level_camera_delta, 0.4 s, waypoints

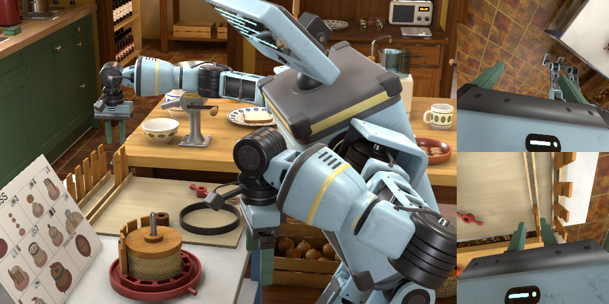R -352 758 2041, 0 100 -1, -99 0 12, 30. L 52 634 1088, 0 100 0, -17 0 98, 110. Base. Camera 944, 0 37 93, 100 0 0

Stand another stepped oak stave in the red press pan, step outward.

R493517518501510500500 L499500500 B500500500
